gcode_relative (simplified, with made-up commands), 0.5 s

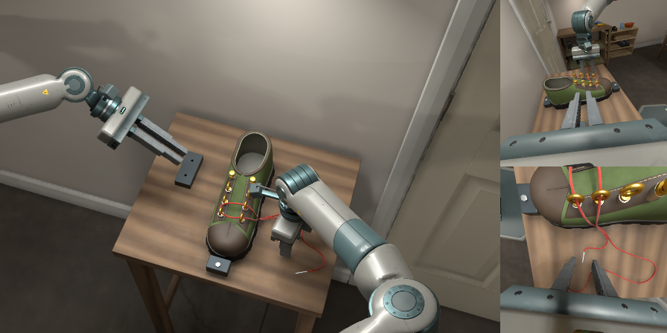R 652 -167 14, 0 0 -100, 100 2 0, 41. L 658 115 164, 7 -86 -50, -100 -9 0, 13. Base. Camera 96 -354 1279, 47 24 -85, 47 -88 1

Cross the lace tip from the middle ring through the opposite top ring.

T1 G91 G1 X-2.6 Y1.0 Z-1.1 A0.0 B0.0 C0.0 S18.5
